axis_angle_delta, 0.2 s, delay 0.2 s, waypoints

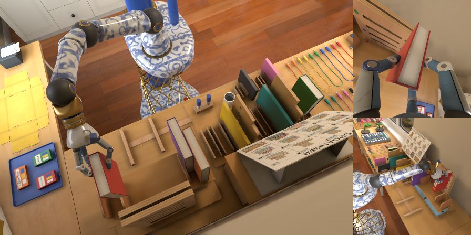R 659 -387 428, 75 -6 -66, -2 -100 6, 32, tips 0 -35 147, 16 10 143, -16 10 143. Base. Camera 929 -170 1129, -42 9 -90, 39 92 -9

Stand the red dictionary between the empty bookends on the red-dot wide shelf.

position: 1.7 -5.6 -6.3; rotation: 0.87 0.10 0.48 3.3; gripper: 1.7; thumb: 0.0 3.0 -1.3; index: -0.2 -1.7 -0.5; middle: 0.1 -1.6 -0.4
base: 0.0 0.0 0.0
